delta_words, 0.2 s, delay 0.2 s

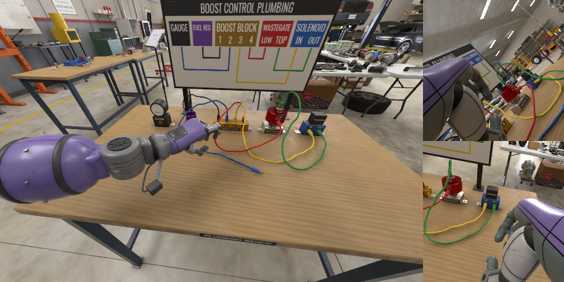R 433 188 185, -39 91 12, 28 0 96, 14, tips 17 27 106, 17 68 108, 6 44 74, -10 40 66. L 2 264 320, 54 67 51, -63 72 -29, 15, tips 17 -26 106, 17 -68 108, 7 -43 74, -10 -40 66. Base. Camera 1228, 0 63 78, 100 0 0

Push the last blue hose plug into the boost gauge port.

R right 0 close 1t500500500i500500500m500500500r500500500 L right 53 down 38 near 15 tipnear 26 ccw 6 close 1t500500500m500500500r500501499 B500500500
